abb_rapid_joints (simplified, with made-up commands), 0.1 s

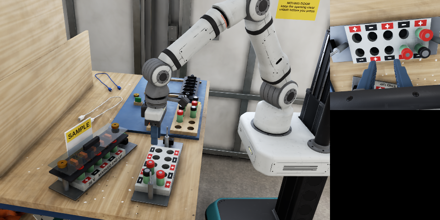R joints -27 27 97 0 56 40, 544 250 133, 0 0 -100, 22 98 0, 32. Torso joints 441. Camera 550 1066 667, -4 -88 -47, -100 3 2
MoveAbsJ [-27.3,27.0,96.8,-0.1,56.1,40.1], v10, fine, tool0;
g_MoveTo 31.5;
Set_torso [441.4];

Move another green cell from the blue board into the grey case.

MoveAbsJ [-22.9,22.1,104.1,-0.3,54.0,35.5], v400, fine, tool0;
g_MoveTo 40.0;
